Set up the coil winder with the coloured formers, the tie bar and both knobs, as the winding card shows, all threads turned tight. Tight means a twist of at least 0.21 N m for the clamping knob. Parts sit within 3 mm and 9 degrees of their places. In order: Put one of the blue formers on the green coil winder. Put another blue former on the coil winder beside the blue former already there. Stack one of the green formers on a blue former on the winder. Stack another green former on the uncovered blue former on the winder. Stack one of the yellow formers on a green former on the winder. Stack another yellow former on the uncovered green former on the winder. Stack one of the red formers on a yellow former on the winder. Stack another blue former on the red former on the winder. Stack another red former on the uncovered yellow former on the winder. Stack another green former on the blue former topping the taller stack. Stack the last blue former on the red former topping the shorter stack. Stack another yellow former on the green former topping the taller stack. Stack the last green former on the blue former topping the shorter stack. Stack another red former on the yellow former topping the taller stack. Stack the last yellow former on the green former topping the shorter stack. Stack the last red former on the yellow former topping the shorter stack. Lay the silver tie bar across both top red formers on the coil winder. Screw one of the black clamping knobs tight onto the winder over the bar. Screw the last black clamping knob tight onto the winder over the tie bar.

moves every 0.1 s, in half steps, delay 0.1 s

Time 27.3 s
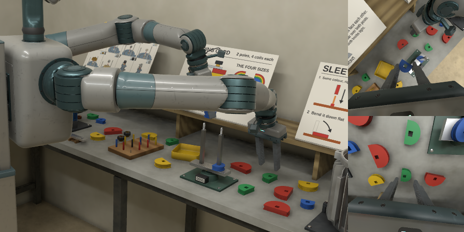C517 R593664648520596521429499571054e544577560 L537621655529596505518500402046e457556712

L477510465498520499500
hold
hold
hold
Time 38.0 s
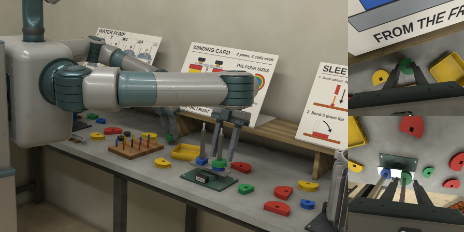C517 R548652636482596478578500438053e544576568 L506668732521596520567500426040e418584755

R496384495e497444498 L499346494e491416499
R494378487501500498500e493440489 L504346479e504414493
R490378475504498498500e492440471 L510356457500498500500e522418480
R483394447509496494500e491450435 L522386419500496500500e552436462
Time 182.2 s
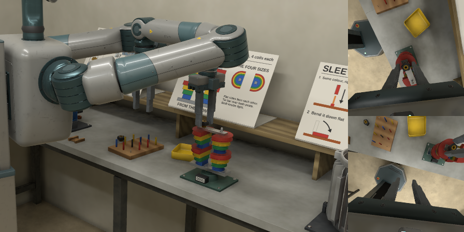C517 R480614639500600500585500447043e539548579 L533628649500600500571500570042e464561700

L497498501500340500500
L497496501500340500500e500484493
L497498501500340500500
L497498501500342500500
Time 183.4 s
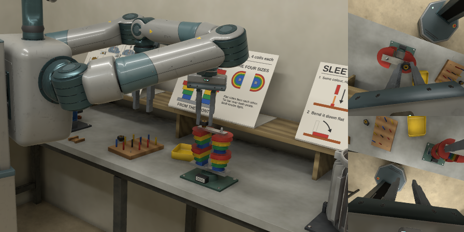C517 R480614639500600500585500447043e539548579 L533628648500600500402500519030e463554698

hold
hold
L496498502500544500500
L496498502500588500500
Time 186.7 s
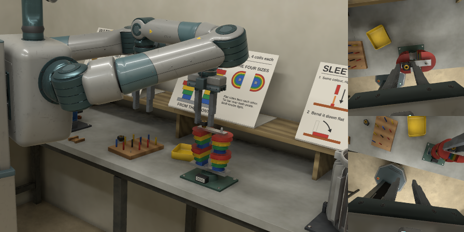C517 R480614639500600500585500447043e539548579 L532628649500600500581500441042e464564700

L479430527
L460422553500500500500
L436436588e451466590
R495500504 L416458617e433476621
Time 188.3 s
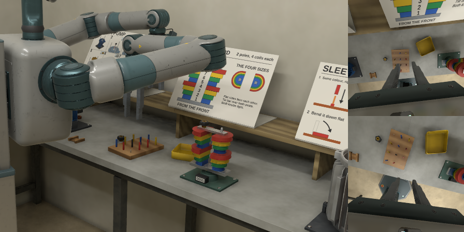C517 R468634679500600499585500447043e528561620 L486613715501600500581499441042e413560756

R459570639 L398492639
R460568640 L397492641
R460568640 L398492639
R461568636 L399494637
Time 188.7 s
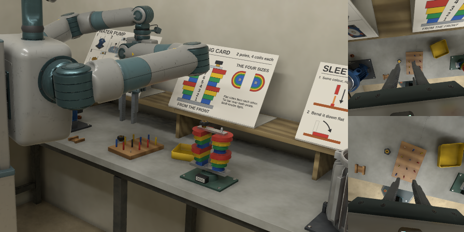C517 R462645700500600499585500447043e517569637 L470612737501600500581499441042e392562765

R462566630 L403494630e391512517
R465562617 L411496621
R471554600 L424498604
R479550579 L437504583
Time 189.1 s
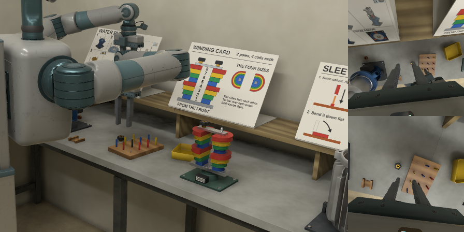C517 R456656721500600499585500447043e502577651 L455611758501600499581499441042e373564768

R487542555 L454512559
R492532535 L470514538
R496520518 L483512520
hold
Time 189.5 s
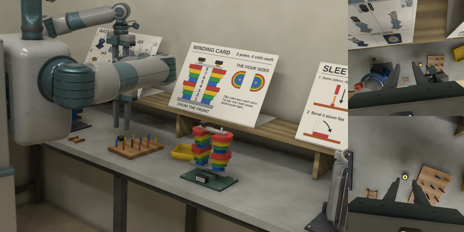C517 R453663732500600499585500447043e493583657 L447613770500600500581499441042e365566769

hold
R499498497
hold
hold
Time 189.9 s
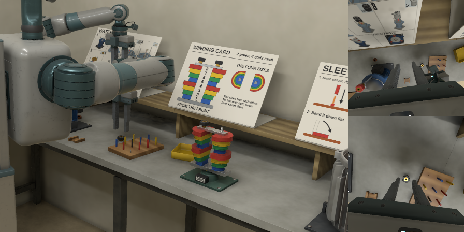C517 R453665733500600500585500447043e492584658 L446614771500600500581500441042e363567769

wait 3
R500496496 L503496495
R501496494 L504496493
hold
hold
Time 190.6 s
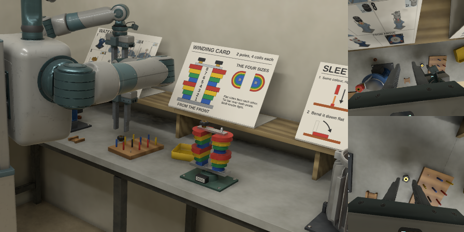C517 R453664733500600500585500447043e492584658 L446614771500600500581500441042e364567769

hold
hold
R501524498
R501548498
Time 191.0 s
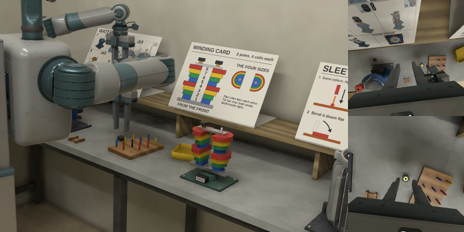C517 R453664733500600500585500447043e492584658 L447614771500600500581500441042e364567769

R499562497
R499558497
R498538499
R499520497500500500460
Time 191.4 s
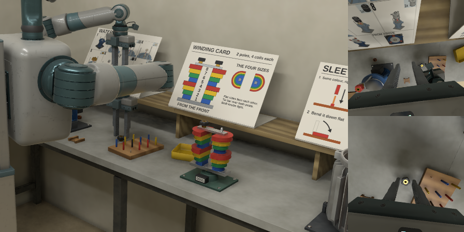C517 R453673733500600500585500447043e491588658 L447614771500600500581500441042e364567769

R499506497500500500460
R499500497500500500461
R499498497
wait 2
R500474496
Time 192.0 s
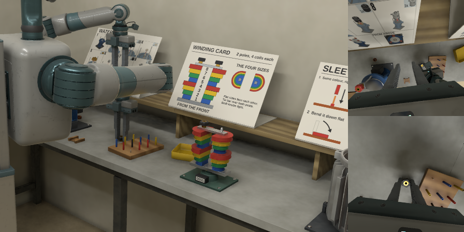C517 R453675733500600500585500447030e491590658 L447614771500600500581500441042e364567769

R505448491
R516414482
R527392467500498500500
R552388443500496500500
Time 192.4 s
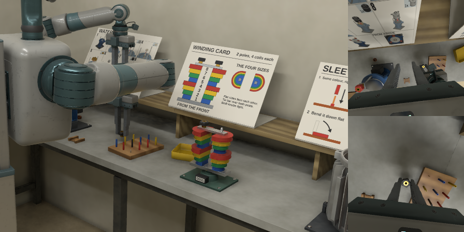C517 R454667732500600500585500447030e492586657 L447614771500600500581500441042e364567769

R577396418500494500500
R595410399500492500500
R605422386499490502500
R609428384497490501500
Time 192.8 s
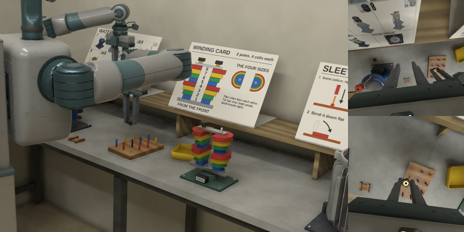C517 R465652720500600501587500450030e506576648 L447614771500600500581500441042e364567769

R610432382497490501500e597452386
R611432381497490501500
R611432381498490499500
R614432380498490499500
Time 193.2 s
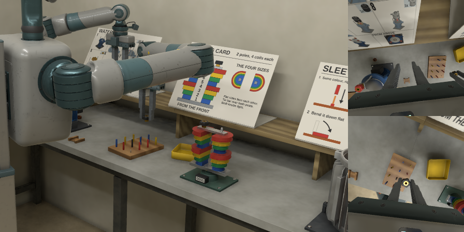C517 R483641703500600501589500455030e522568630 L447614771500600500581500441042e364567769

R613434382498490499500
R614434380497490501500
R611434381499490502500
R611434381499490502500e544474365
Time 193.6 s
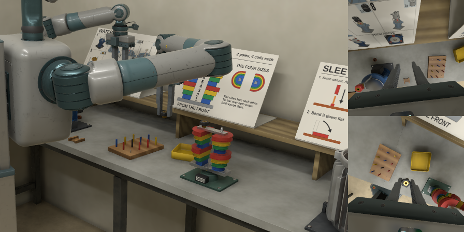C517 R500631685500600501592500460030e533562610 L447614770500600500581500441042e364567769

R610434382500490500500e536474362
R611434381498490499500e526472366
R611438381498490499500
R614450380498490499500
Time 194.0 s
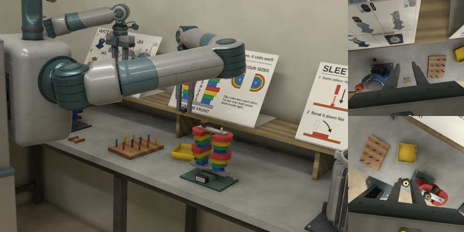C517 R517621667500600501594500465030e540558587 L447614770500600500581500441042e364567769

R615464378498488499500
R610482382498490499500
R602498392500490500500e502516393
R586516407500492500500
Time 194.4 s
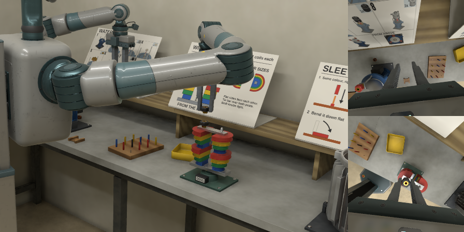C517 R535616649500600500595500470030e542558567 L447614770500600500581500441042e364567769

R569528427
R545534450498496499500
R529532468
hold
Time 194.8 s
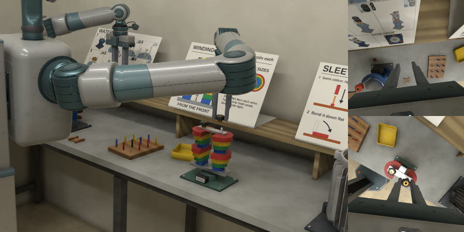C517 R546620638499600500596501473030e542561554 L447614770500600500581500441042e364567769

R505510491
hold
hold
hold
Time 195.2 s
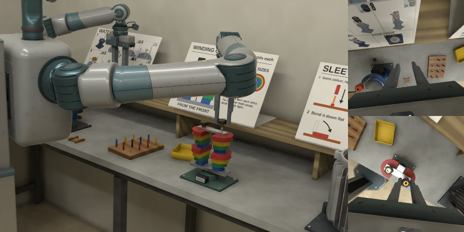C517 R547622637500600500596500474030e542563553 L447614770500600500581500441042e364567769

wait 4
R498498499
hold
hold
R497504501
R497510501
R497516501
R500520500
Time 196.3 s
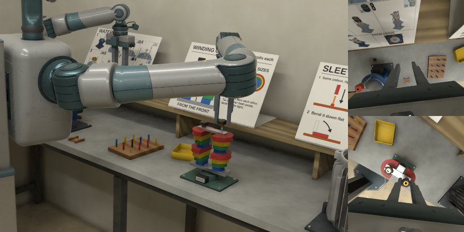C517 R547623637500600500596500474030e542563553 L447614770500600500581500441042e364567769

R498520499
R498520499
R498514499
hold
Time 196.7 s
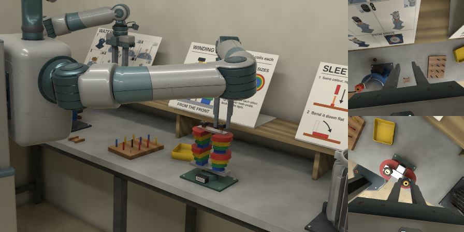C517 R547626638500600499596500474030e543565553 L447614770500600500581500441042e364567769

R498502499
hold
hold
R498500499501544498500
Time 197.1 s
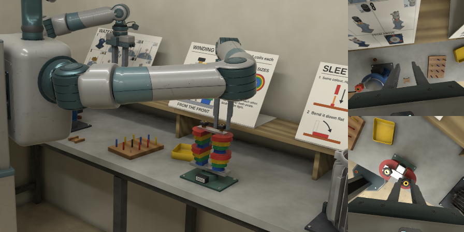C517 R547627638500600500596500474030e543565553 L447614770500600500581500441042e364567769

R498500499501590498500e500494504
R498500499501630498500
R498500499501648498500
R498500499501654498500e499490502
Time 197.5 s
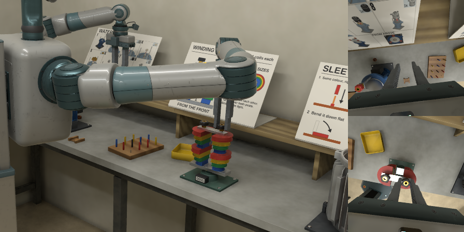C517 R547627638500600500576500435030e542565553 L447614770500600500581500441042e364567769

R498500499501656498500
R498500499501656498500
R498500499500656500500e499490502
R498500499500656500500
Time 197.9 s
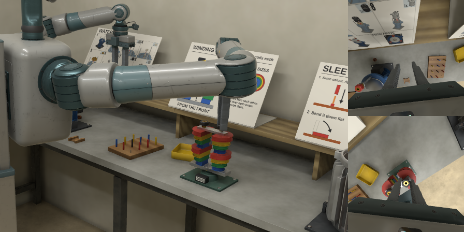C517 R547627637500600500504500400030e542563552 L447614770500600500581500441042e364567769

R498500499500656500500
R497500501500656500500e498486503
R497500501500656500500
R497500501500656500500
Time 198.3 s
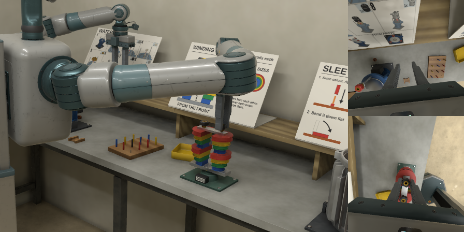C517 R547627637500600500429500430030e542562552 L447614770500600500581500441042e364567769

R497500501500656500500
R497500501500656500500e499486506
R497500501500656500500
R497500501500654500500
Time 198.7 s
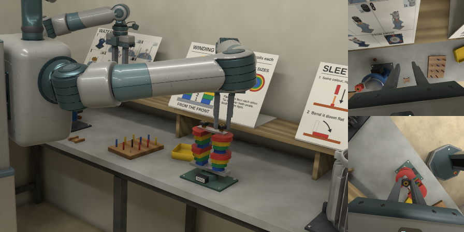C517 R547627637500600500400500505030e542560552 L447614770500600500581500441042e364567769

R497500501500654500500
R499500502500654500500e497484508
R499500502500656500500
R499500502500656500500
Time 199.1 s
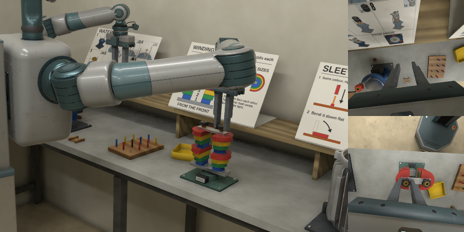C517 R547627637500600500435500576030e541557552 L447614770500600500581500441042e364567769

R499500502500656500500
R500500500500656500500e497484508
R500500500500656500500
R500500500500656500500
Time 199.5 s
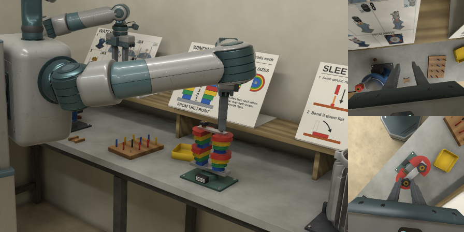C517 R547627638500600500513500599030e541555552 L447614770500600500581500441042e364567769

R500500500500656500500
R500500500500656500500e497484505
R500500500500648500500
R500500500500610500500
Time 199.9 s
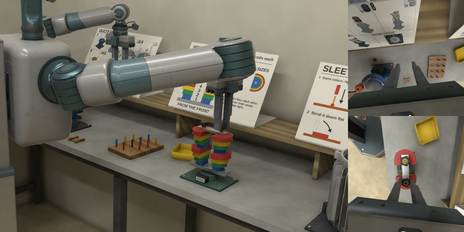C517 R547627638500600500582500558030e540553553 L447614770500600500581500441042e364567769

R498500499500564500512
hold
hold
R499498497
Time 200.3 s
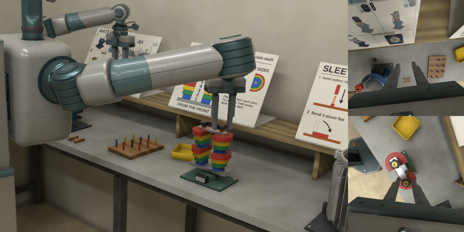C517 R547627638500600500597500524042e540551553 L447614770500600500581500441042e364567769

hold
hold
hold
R498498499500454500500
R498498499500406500500e503510502
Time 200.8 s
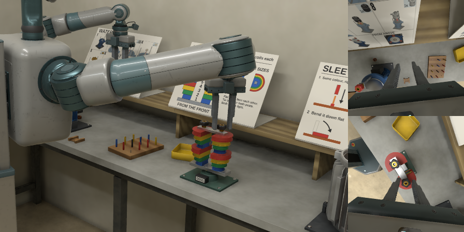C517 R547627638500600500597500523042e540551553 L447614770500600500581500441042e364567769

R498498499500366500500
R498498499500350500500
R499498497500344500500e504518500
R499498497500342500500
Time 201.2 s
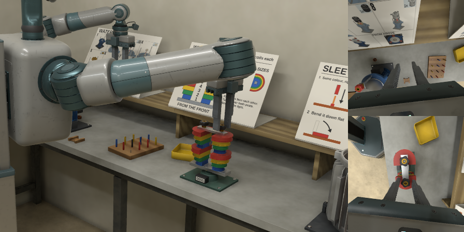C517 R547627638500600500570500572042e540553553 L447614770500600500581500441042e364567769

R499498497502342501500
R498498499502342501500e503516502
R498498499500342500500
R498498499500342500500
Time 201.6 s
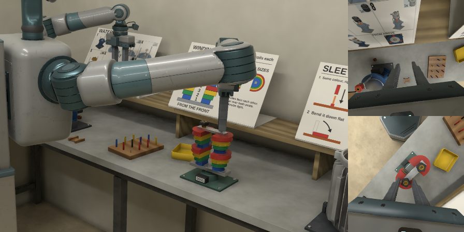C517 R547627638500600500493500600042e541555552 L447614770500600500581500441042e364567769

R498498499500340500500
R498498499500340500500e503514502
R499498497500340500500
R498500496500342500500
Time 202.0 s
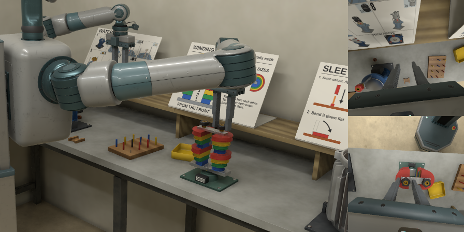C517 R547627638500600500421500561042e541558553 L447614770500600500581500441042e364567769

R498500496500342500500
R498498499502342501500e503514499
R499498497500342500500
R499498497500342500500
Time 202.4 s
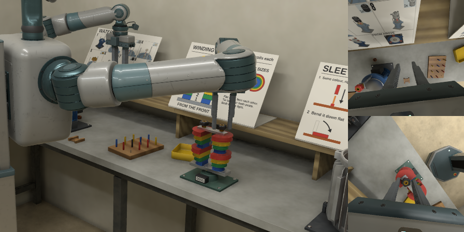C517 R547627638500600500402500481042e542560552 L447614770500600500581500441042e364567769

R499498497500342500500
R498498499500340500500e502512504
R498498499500340500500
R498498499500340500500
